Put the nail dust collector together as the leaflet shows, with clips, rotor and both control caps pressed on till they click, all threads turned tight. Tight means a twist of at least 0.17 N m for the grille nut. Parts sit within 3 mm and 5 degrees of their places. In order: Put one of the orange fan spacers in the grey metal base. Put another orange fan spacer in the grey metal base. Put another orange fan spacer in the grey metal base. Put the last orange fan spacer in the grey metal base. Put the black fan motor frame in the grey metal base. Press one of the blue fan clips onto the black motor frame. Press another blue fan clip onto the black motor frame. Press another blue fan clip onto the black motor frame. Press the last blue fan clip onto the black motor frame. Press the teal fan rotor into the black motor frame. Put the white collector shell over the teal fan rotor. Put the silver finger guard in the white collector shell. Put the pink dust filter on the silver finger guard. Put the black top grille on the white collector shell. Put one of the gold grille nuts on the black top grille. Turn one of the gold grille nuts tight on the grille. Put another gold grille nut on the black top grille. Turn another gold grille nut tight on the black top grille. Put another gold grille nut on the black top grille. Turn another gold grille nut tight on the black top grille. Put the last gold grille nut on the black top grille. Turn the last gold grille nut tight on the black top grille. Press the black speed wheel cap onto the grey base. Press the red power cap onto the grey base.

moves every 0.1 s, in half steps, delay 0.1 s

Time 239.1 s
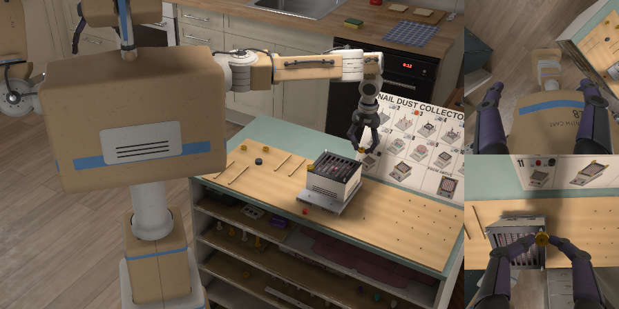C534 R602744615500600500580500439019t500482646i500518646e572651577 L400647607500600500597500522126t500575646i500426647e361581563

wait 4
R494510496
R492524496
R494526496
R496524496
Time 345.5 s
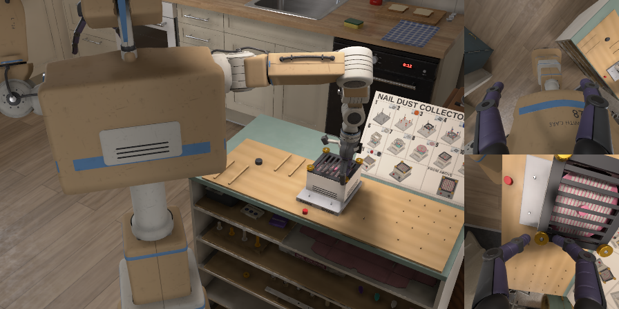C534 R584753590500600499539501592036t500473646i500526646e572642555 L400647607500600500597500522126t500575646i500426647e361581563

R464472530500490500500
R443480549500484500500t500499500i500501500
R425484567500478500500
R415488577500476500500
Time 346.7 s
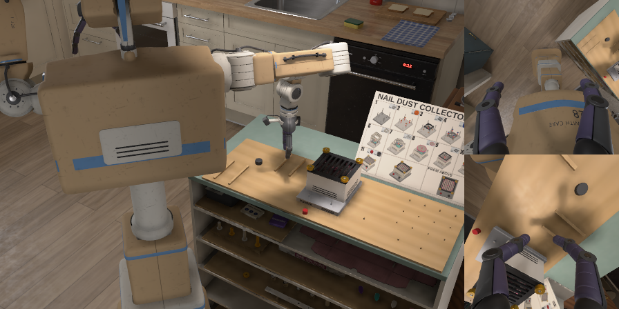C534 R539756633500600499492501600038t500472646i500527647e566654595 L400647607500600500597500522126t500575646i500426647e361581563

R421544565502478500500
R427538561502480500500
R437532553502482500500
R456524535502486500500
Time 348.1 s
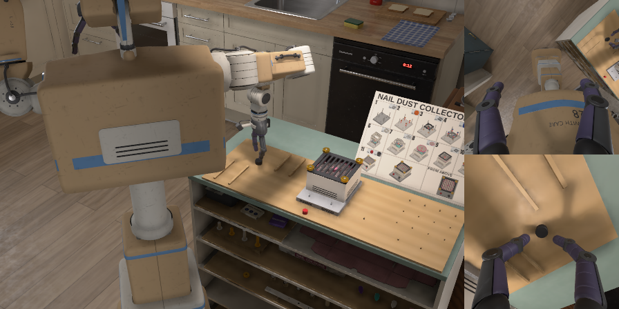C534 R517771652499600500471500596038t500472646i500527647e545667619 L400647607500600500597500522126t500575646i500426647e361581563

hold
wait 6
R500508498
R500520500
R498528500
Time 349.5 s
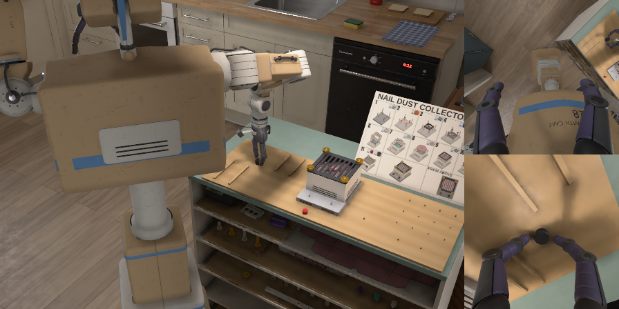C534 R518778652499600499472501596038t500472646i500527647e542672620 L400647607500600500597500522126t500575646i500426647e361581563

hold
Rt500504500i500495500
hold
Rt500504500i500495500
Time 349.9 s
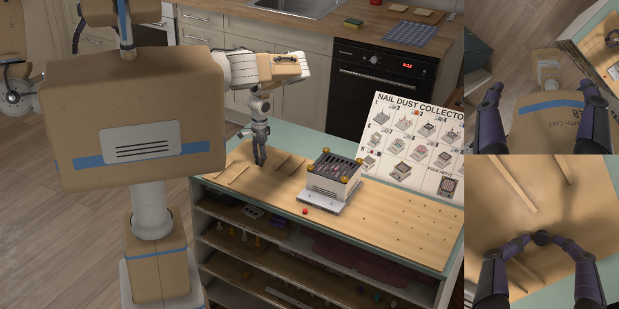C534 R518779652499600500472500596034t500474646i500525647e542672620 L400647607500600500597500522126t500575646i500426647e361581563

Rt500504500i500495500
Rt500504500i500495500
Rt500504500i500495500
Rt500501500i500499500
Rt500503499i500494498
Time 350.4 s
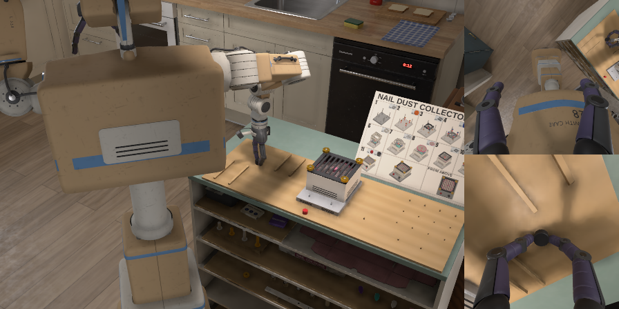C534 R518779652499600500472500596024t500479646i500520647e542672620 L400647607500600500597500522126t500575646i500426647e361581563

Rt500506498i500490496
hold
Rt500507498i500490497
hold
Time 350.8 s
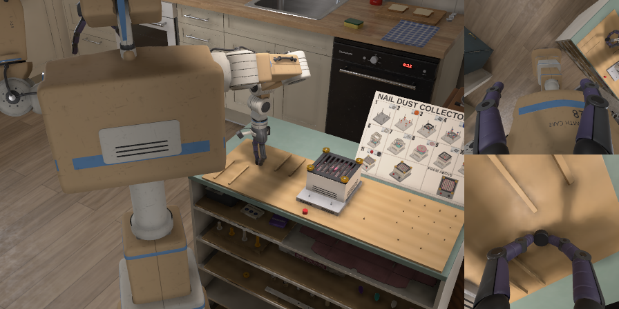C534 R518779652499600500472500596022t500479646i500518646e542672620 L400647607500600500597500522126t500575646i500426647e361581563

hold
R498488498
R500476496
R504468492500498500500
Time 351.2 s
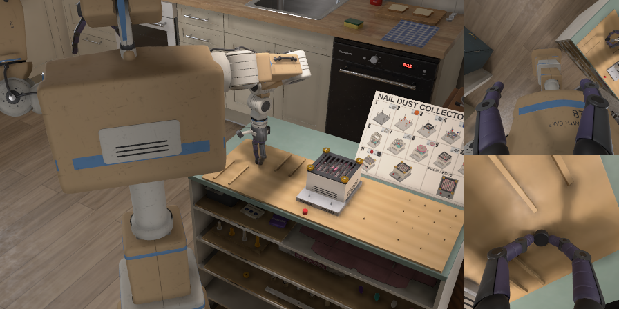C534 R518778652500600500471500596022t500479646i500518646e542672620 L400647607500600500597500522126t500575646i500426647e361581563

R510464482500494500500e520474494
R528458464500490500500
R545452445500484500500
R555450433498480500500
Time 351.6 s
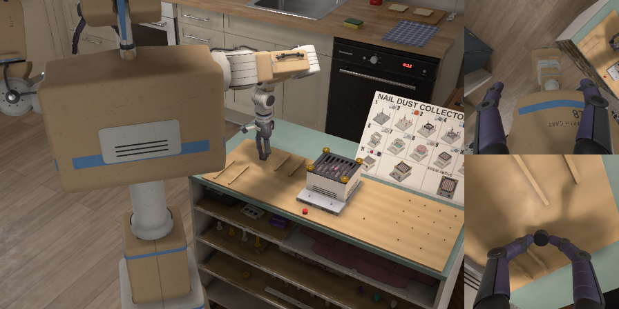C534 R523770647500600500466500594022t500479646i500518646e548666617 L400647607500600500597500522126t500575646i500426647e361581563

R559446429498480500500
R563444427500478500500
R563444425498478500500
R561444425498478500500
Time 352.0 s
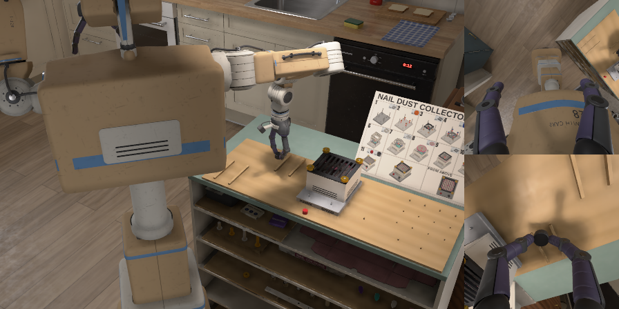C534 R536758631500600500451500587022t500479646i500518646e563657601 L400647607500600500597500522126t500575646i500426647e361581563

R561446427498478500500
R563452425498478500500
R565462421498478500500e523472400
R567478419500476500500e511476402
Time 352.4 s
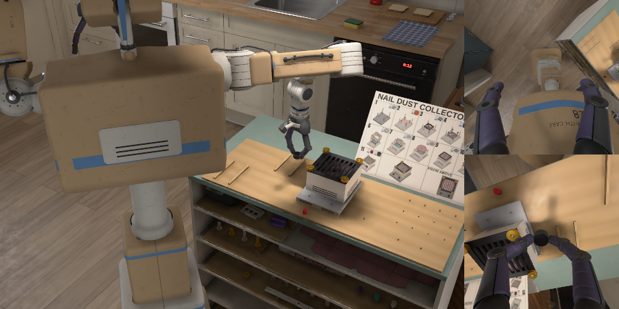C534 R550747615500600500437500577022t500479646i500518646e572648579 L400647607500600500597500522126t500575646i500426647e361581563

R567492419500476500500e503476410
R571498415498476500500e497472418
R569502417498476500500e493474426
R561508427500478500500
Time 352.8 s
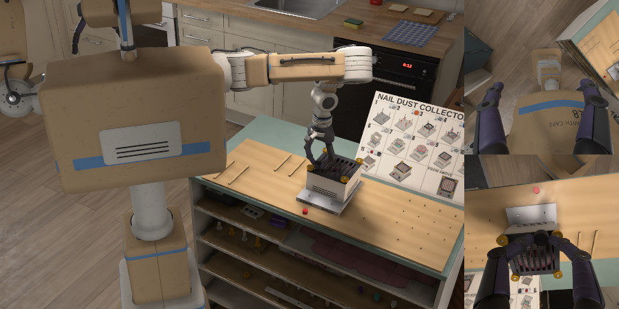C534 R566746597500600499424500565022t500479646i500518646e573642558 L400647607500600500597500522126t500575646i500426647e361581563

R549514441500482500500
R531528462500488498500
R516544478
R506552490500498500500
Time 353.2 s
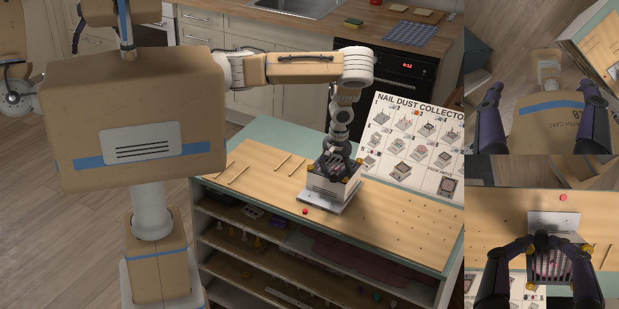C534 R575752586500600499417500555022t500479646i500518646e571640550 L400647607500600500597500522126t500575646i500426647e361581564

R500554496e508532528
R498540498 Le504500500
R498526498
R498512496
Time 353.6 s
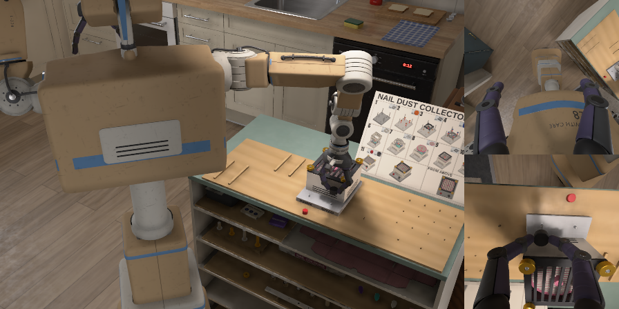C534 R576763585499600499416500555022t500479646i500518646e573646555 L400647607500600500597500522126t500575646i500426647e360581564

hold
hold
hold
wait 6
R496510496
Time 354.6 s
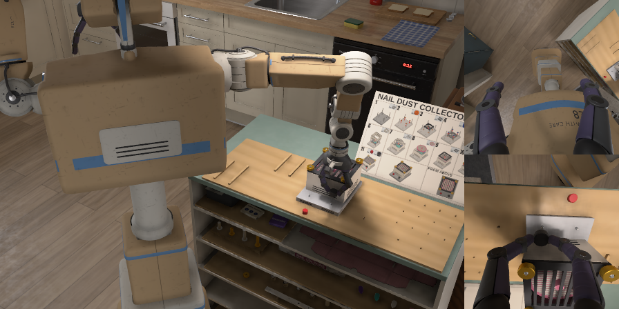C534 R576764585499600499416500555022t500479646i500518646e573647556 L400647607500600500597500522126t500575646i500426647e361581563

R494524494
R494530494
R496528496e502512536
R496520496e501506538
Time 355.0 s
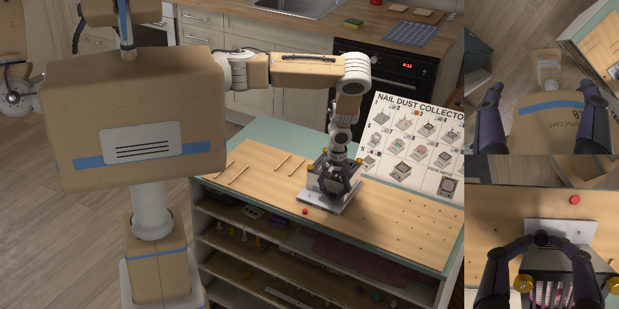C534 R575769585499600499416500555022t500479646i500518646e573649560 L400647607500600500597500522126t500575646i500426647e361581564

R498512496e500504528
hold
R498498498
hold
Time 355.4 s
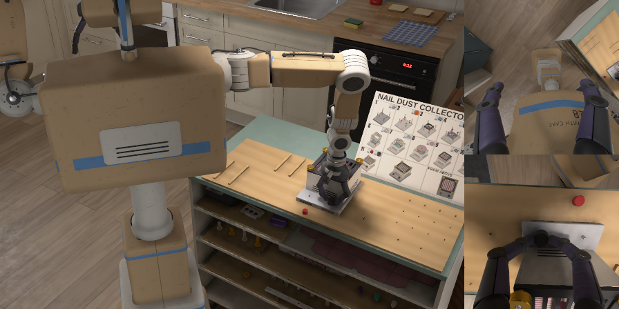C534 R575773584499600499416500555022t500479646i500518646e573650566 L400647607500600500597500522126t500575646i500426647e361581563

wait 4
R498498498
hold
hold
R498496498
hold
Rt500513495i500482493
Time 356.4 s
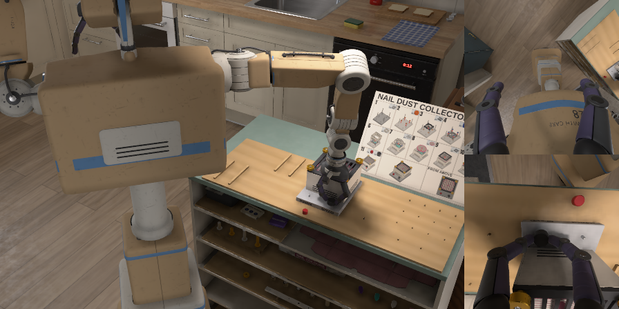C534 R574773585499600499416500555022t500479646i500518646e573650566 L400647607500600500597500522126t500575646i500426647e361581563

Rt500522490i500470485
R500500498t500526487i500464480
R500506498e500500532
R498512498i500463480e497502546
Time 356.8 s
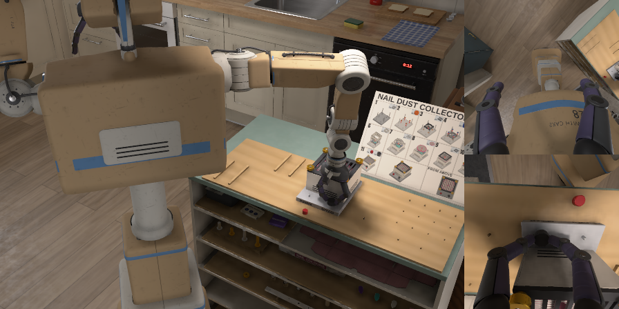C534 R575774585499600499416500555020t500481645i500518646e573650566 L400647607500600500597500522126t500575646i500426647e361581563

R496514498e495506538
R496512498t500524489e496508528
hold
R498506498
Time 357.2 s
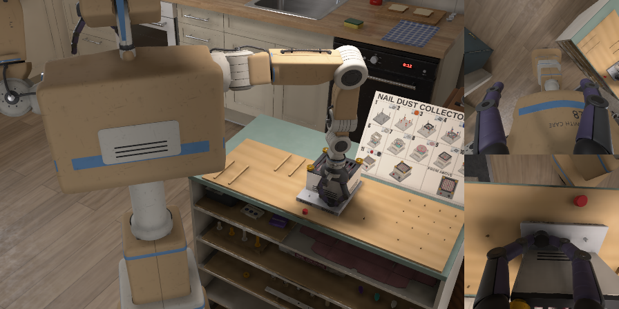C534 R575775584500600499416500555019t500481644i500517645e573650572 L400647607500600500597500522126t500575646i500426647e361581564

R498500498
R498494498
R496492498e502494500
R496490498e502494506
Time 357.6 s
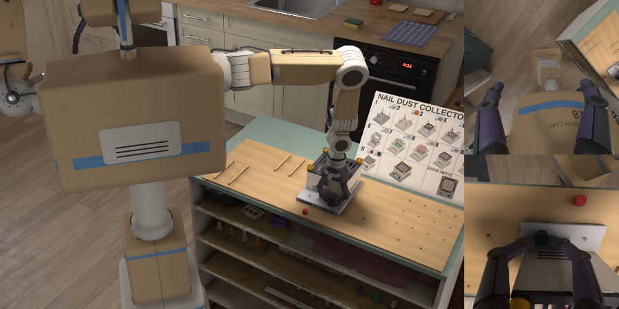C534 R575775584499600499416500555020t500481645i500518646e573650571 L400647607500600500597500522126t500575646i500426647e361581564

hold
hold
hold
hold
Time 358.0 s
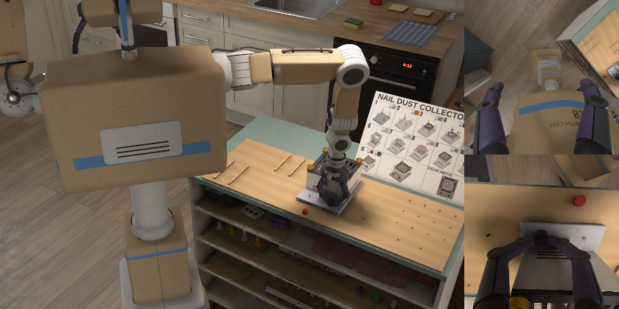C534 R575774584499600499416500555020t500480645i500517646e573649572 L400647607500600500597500522126t500575646i500426647e361581563

Rt500514495i500481492
Rt500501500i500499500
Rt500498500i500502500
Rt500496500i500504500
Rt500494500i500508500
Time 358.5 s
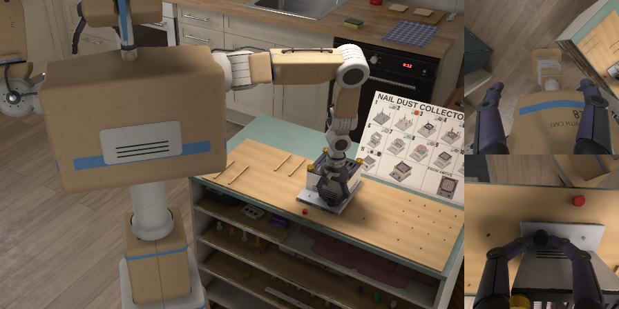C534 R574774585499600499416500555025t500477646i500519646e573649572 L400647607500600500597500522126t500575646i500426647e361581563

Rt500493500i500508500
Rt500497500
hold
hold
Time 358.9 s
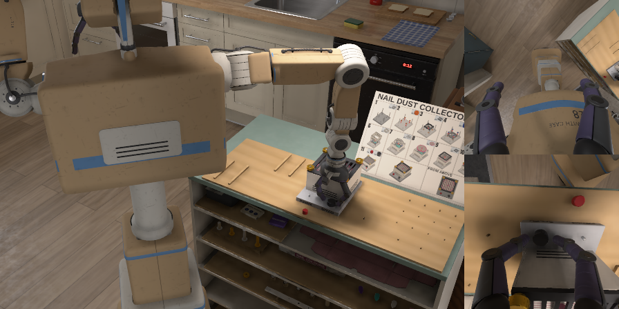C534 R574774585499600499416500555039t500472646i500527646e573649572 L400647607500600500597500522126t500575646i500426647e361581563

hold
R498488498
R498472498
R492464496e500476474
R478464492e500476476
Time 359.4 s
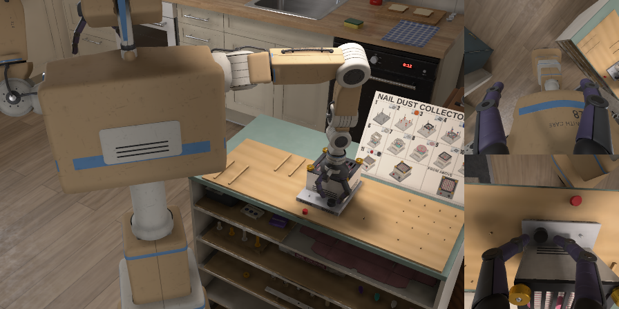C534 R574770584500600499416500555039t500472646i500527646e573647569 L400647607500600500597500522126t500575646i500426647e361581563

R456476487t500502500i500497500e500484486
R430496483t500511497i500484496e498494516
R420508481t500503499i500496499e497506538
R426510481t500512497i500483495e495514542
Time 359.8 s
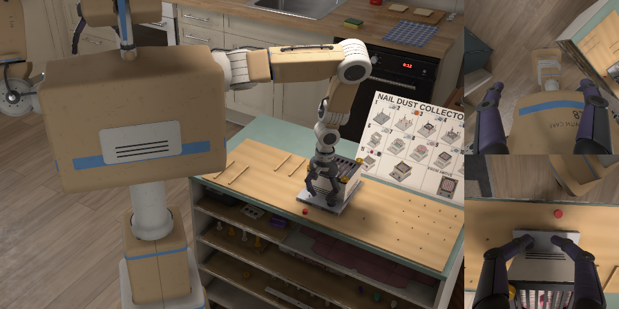C534 R563767582500600499416500555025t500478644i500519645e573643567 L400647607500600500597500522126t500575646i500426647e361581564

R442510485502500500500t500498502i500505502e498516534
R466514490e496520526
R486510494e498514516
R494504496e500506508
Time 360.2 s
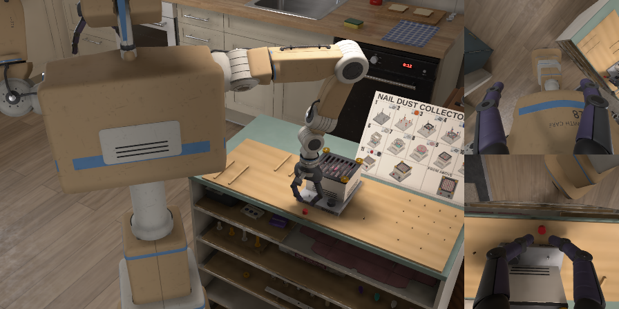C534 R553771580500600500416500555026t500478646i500521646e573647575 L400647607500600500597500522126t500575646i500426647e361581563

Re500502504
hold
hold
hold
hold
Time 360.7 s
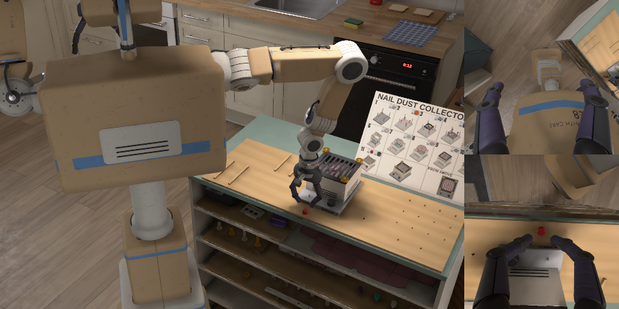C534 R553771580500600500416500555029t500477646i500523646e572648576 L400647607500600500597500522126t500575646i500426647e361581564

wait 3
R500508498
R500522498
R500530498
R500530500
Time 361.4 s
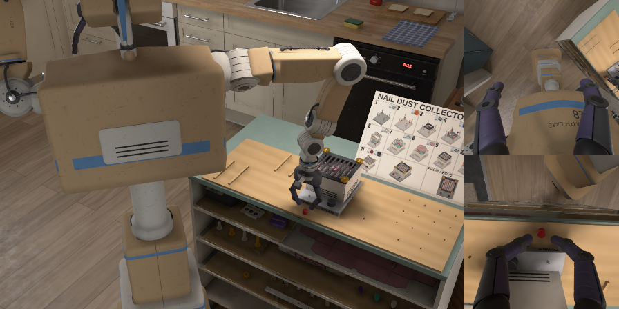C534 R553775580500600500416500555029t500477646i500523646e572650578 L400647607500600500597500522126t500575646i500426647e361581564

R498522498
R498512496
hold
hold
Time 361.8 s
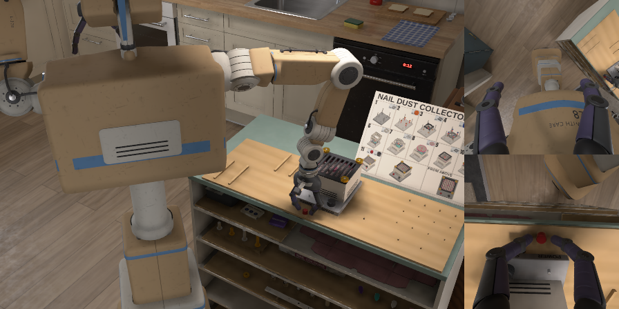C534 R553779580500600500416500555029t500477646i500523646e571655582 L400647607500600500597500522126t500575646i500426647e361581564

R500498498t500505500i500496500
hold
Rt500505500i500495500
Rt500505500i500496500
Rt500505500i500496500
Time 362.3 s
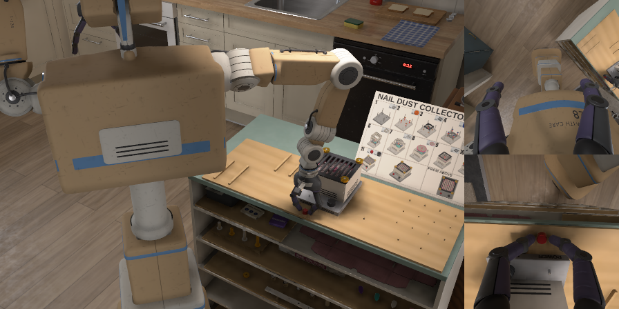C534 R553780580500600500416500555021t500482646i500519646e571655582 L400647607500600500597500522126t500575646i500426647e361581564

Rt500505500i500496500
Rt500501500i500499500
Rt500504498i500494498
Rt500505497i500491496
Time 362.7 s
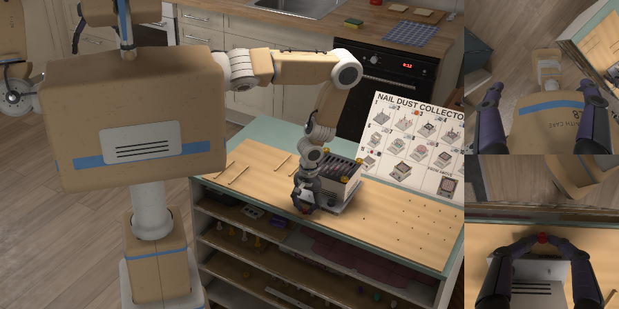C534 R553780580500600500416500555015t500485647i500517647e571655582 L400647607500600500597500522126t500575646i500426647e361581564

Rt500506498i500490497
Ri500491497
Rt500506498
hold
